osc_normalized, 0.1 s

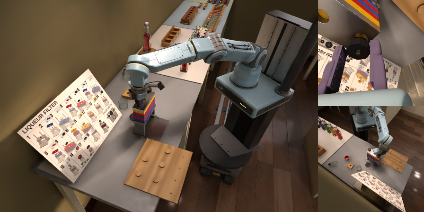R 755 22 1058, -1 -1 -100, -1 100 -1, 35. Base. Camera 1024 636 1689, -37 -62 -69, -87 50 1

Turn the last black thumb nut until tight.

[-0.019, -0.007, 0.001, -0.001, 0.001, 0.313, 0.03, 0.000, 0.000, 0.000]
